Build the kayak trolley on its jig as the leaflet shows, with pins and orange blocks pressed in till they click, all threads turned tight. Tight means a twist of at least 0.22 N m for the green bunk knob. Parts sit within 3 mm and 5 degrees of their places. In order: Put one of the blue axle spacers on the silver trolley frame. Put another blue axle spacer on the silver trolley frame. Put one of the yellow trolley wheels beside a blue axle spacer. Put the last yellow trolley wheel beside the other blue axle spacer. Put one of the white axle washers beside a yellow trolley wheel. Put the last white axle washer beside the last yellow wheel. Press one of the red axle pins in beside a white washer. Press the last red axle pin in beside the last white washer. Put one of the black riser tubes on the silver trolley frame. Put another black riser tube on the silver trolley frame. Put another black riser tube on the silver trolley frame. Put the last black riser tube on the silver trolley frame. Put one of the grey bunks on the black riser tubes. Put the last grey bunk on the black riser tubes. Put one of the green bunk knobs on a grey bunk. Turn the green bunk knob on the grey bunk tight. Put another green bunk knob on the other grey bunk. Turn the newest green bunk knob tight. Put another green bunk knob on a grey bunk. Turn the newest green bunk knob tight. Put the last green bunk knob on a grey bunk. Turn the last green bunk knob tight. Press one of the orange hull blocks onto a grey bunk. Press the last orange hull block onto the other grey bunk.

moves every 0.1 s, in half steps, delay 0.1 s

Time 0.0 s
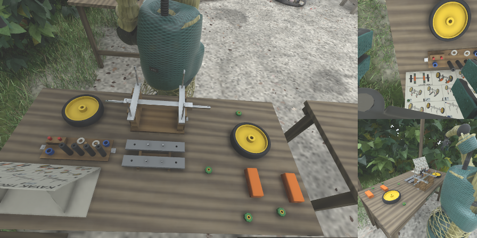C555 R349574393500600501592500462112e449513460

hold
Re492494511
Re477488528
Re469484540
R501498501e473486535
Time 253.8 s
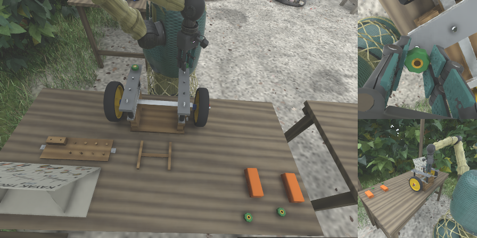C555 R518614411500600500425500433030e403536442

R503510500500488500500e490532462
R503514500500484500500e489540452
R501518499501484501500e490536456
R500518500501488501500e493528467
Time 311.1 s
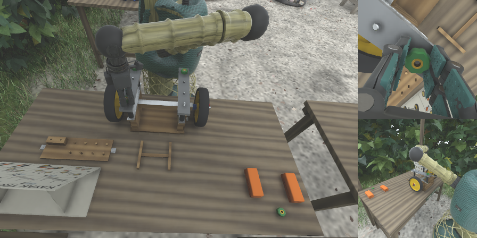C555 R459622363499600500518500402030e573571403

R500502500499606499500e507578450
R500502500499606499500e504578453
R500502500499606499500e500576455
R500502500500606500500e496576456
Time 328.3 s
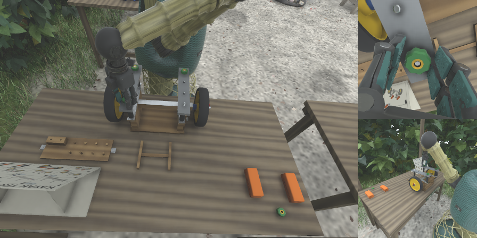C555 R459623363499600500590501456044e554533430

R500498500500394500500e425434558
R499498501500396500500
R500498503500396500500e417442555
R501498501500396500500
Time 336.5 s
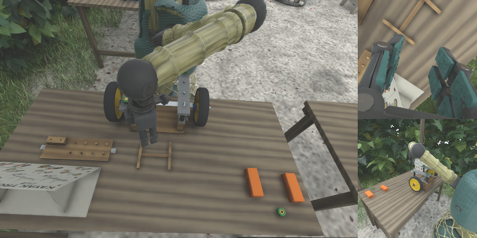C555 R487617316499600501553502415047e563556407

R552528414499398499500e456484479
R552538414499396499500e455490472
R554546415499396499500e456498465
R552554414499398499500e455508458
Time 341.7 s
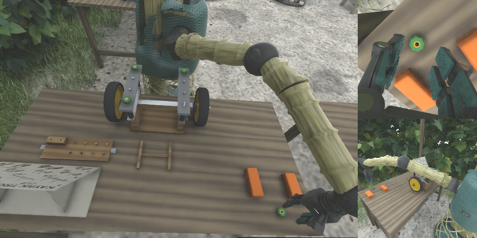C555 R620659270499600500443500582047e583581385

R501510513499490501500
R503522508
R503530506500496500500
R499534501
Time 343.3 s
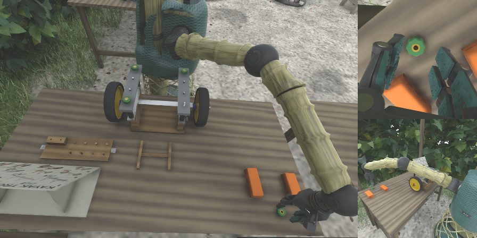C555 R621670272499600500437500578047e584586383

R500534500e510516501
R503530506
R504528507
R503524506
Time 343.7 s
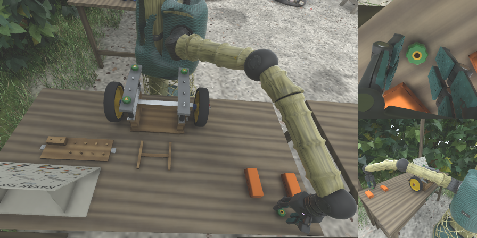C555 R621677271499600500437499578047e586589384

R501520504
R500514503
R499510501
hold
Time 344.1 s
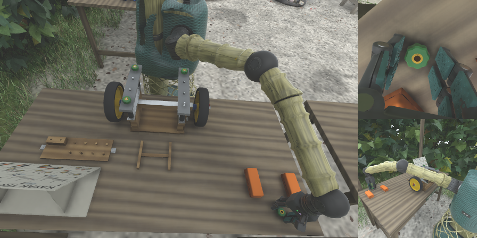C555 R621681272499600500437500578047e586591383

hold
R500498500
R500496503499500499471
hold
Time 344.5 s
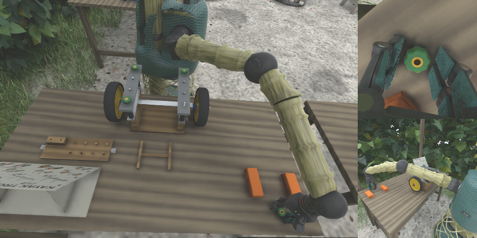C555 R621682271499600500437500578047e586591383

hold
hold
hold
hold
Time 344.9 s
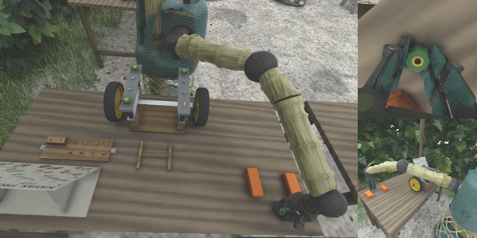C555 R621682272500600500437500578031e586591383

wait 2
R500492500
R500482500
R500466503
R499450504
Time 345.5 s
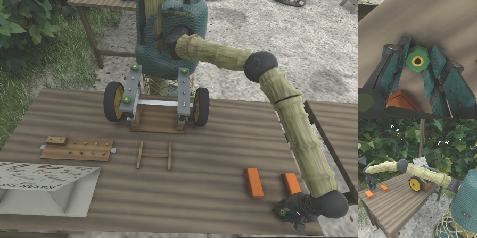C555 R621678271500600500437500578030e586589383

R490440513
R479440521e497450525
R462438535e497430537
R446440548500498503500e490414547
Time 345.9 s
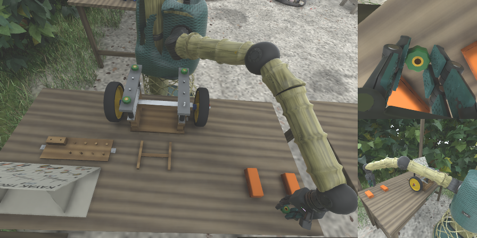C555 R618668274500600499437501578030e584577389

R428442561e480402557
R415446571e475398562
R408446575e469398568
R405444578501498501500e465404569
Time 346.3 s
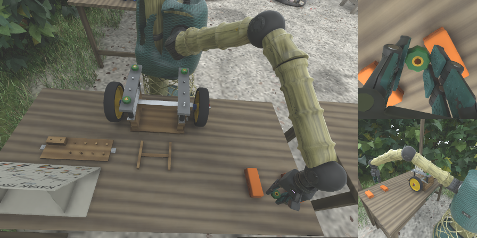C555 R602656288500600499437501577030e579555402

R407446579e462414569
R407446579e459420569
R407446579e459424569
R407446579501498501500e456430569
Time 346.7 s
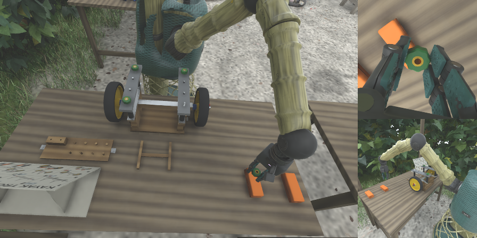C555 R582644305500600499436501577030e570536418

R407446579e453436569
R405448578e452442571
R405446578e452446574
R407446579503498503500e452450574
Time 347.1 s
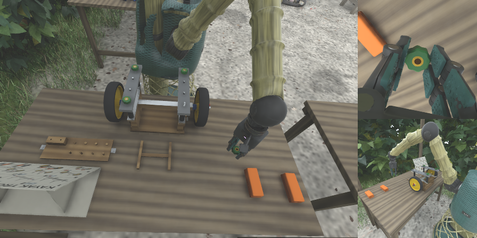C555 R561633323500600499435501576030e559522435

R408446578e468460578
R408446578e490472581
R408448578501498501500e486474579
R410448576e492480576
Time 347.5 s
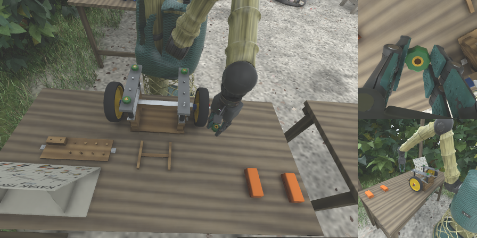C555 R542622340500600499435501576030e553514452

R411450572e501488569
R422458567e494488562
R435468557e482488550
R445478544e480490537
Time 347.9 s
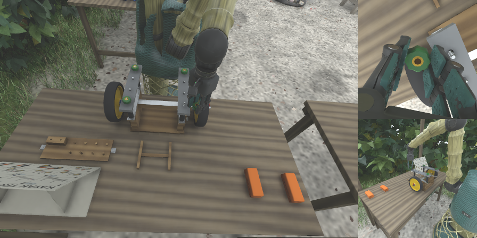C555 R522612357500600499434501575030e550511466

R462492530e486494523
R479504518501498501500e493498510
R489510508
R496514501
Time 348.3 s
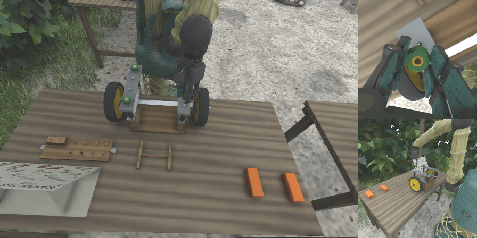C555 R517611362500600500434500575030e547510470

R500512500
R501508501
hold
hold
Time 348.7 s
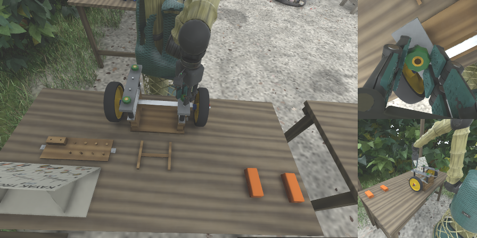C555 R516614362500600500434499575030e547510469

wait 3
R500500500
hold
hold
R500498500
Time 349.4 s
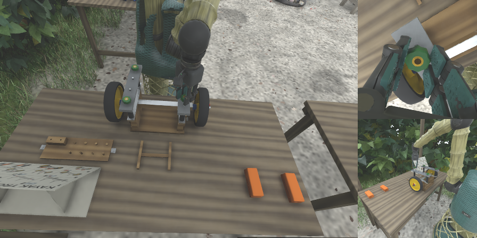C555 R516614361500600500434500575030e547510469

hold
R500500500
hold
R500502500500498500500
R501506501500496500500
R501512501499492501500
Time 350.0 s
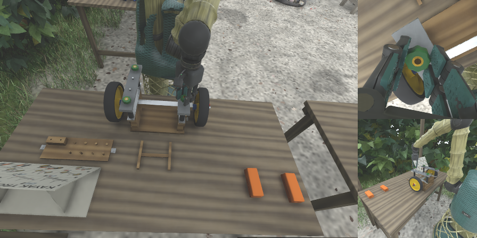C555 R516615361500600500432499574030e546510468

R501514501499492501500
R501516501500494500500
R500516500500496500500
R500514500e504500493
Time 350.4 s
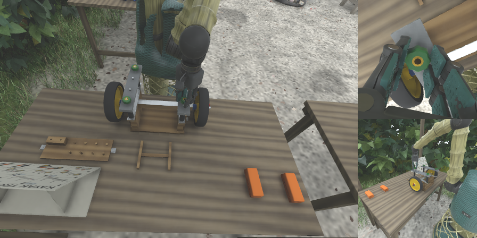C555 R517618361499600500429499570030e545510467

R499516501e506502494
R499516501e503502494
R499510501e501500496
Re501500499
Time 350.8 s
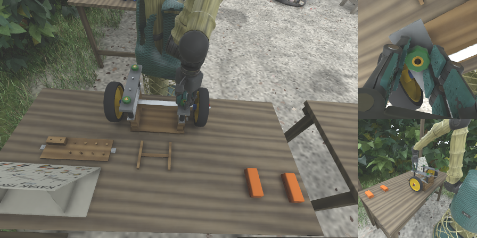C555 R517621361499600500429500570030e546510466

R499502501500514500500
R499502501500540500500e547516493
R499504501500568500500
R499504501500590500500e603540482
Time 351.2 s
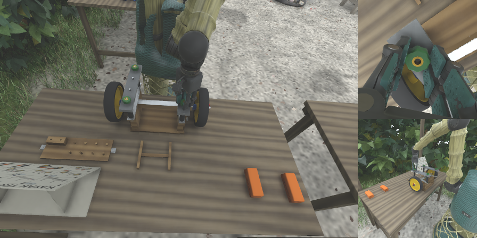C555 R517621361500600500451500587030e554513465

R499504501500602500500
R499504501499606501500e613558472
R499504501499606501500e613566469
R497504503499606501500e606572465
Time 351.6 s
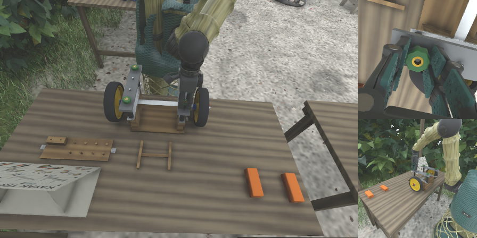C555 R517621361500600500526500597030e577524459

R497504503499608501500
R497504503501608501500e592580459
R497504503501606501500e588586455
R497504503501606501500e579586455
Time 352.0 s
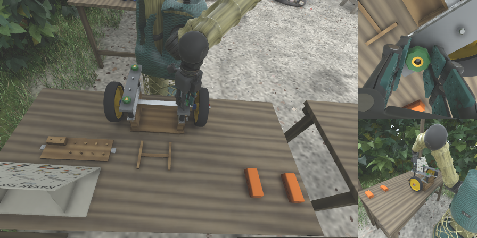C555 R517621361500600499587501549030e596540450

R497504503500608500500e569586453
R497504503500608500500e562588452
R500504503500606500500e555588450
R500504503500606500500e547586450
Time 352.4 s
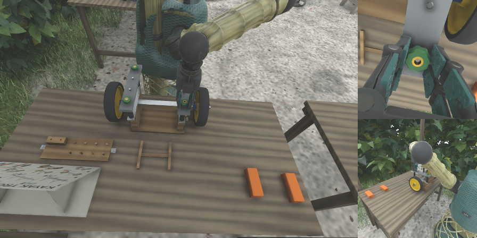C555 R517621361499600499596501472030e609558440

R500504503501606499500e540586449
R500504503501606499500e534586449
R500504503499608499500e528586449
R501504501499608499500e523584449
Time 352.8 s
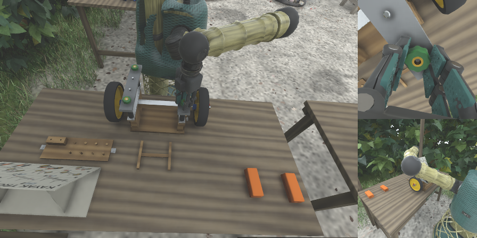C555 R516621361498600500547501412030e616577429

R501504501499606499500e518584450
R500504500499606499500e513584450
R501506499499606499500e508584452
R501506499497606500500e504582453
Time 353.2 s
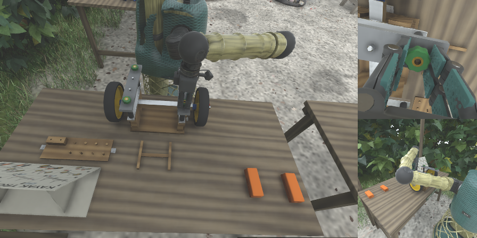C555 R516621362499600501470500405030e619594418

R501506499497608500500e499580453
R501506499497608500500e496582453
R500506497497596500500e497548475
R500504497497580500500e503486511
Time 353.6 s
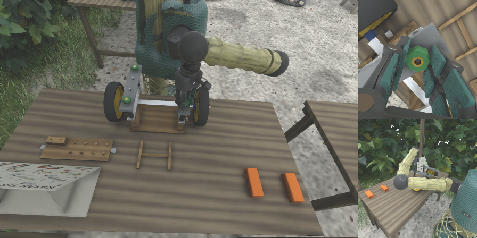C555 R517621362499600501409500459030e618607410

R500504497497554500500e507464527
R500504497497524500500
hold
R500504497499502501500
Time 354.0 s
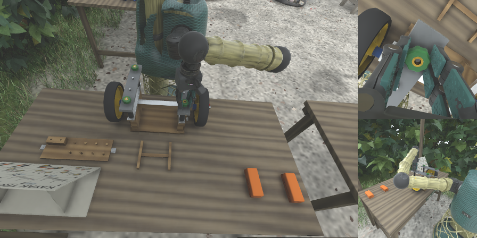C555 R517621362499600501403500475030e618602413

hold
hold
R500500500500500500500
hold
hold
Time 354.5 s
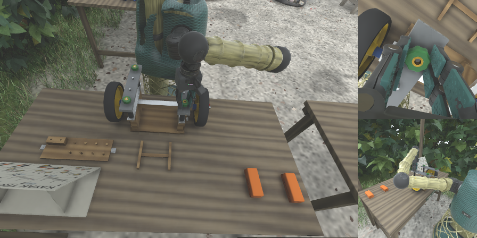C555 R517621362499600501403500476030e618602413

hold
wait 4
R500502500499474501514e503442540
R500504497499444501500
R501502499499420501500
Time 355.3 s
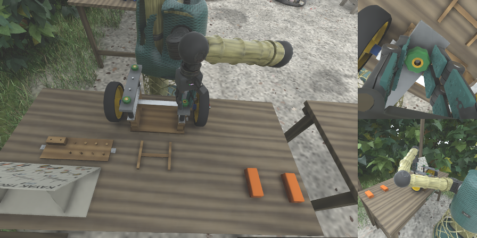C555 R516622362499600500413499450044e619593419

R501500499500402500500e492422548
R501498501500396500500
R499498501499394501500e482420550
R500498503499394501500
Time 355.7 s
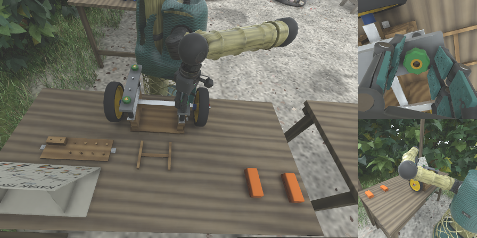C555 R516622362499600500465500406044e616575430

R503498500501396501500e472420548
R500498500501396501500e466422545
R500498500500394500500e460422545
R500498503500394500500
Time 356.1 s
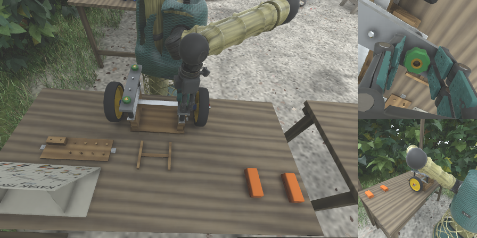C555 R517622361499600500542501409044e608557440

R500498503500396500500e448420550
R500498503499396501500e443424545
R500498500499396501500e436424544
R500498500500396500500
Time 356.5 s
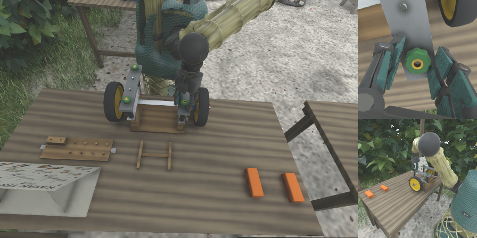C555 R517622361499600500594501467044e595540450

R500498503500396500500e421428540
R501498501500400500500e435446531
R501498501500406500500e441456526
R500498500501404501500
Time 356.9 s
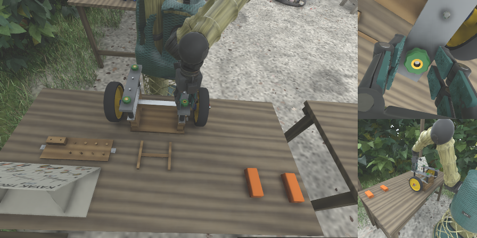C555 R517622361499600500587501549044e580527458

R499498501500400500500e410442528
R499498501500398500500
R501500501499396501500e391448524
R500500500500396500500
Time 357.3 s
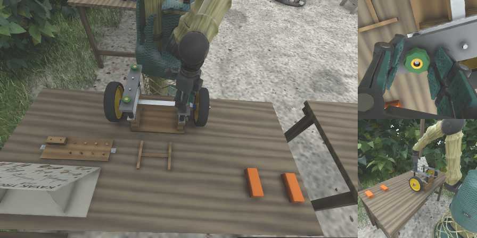C555 R517622361499600500537501593044e558514464

R499498501500396500500e381460517
R499498501500396500500e385470513
R501498501500398500500e412480509
R501498501500410500500e458492503
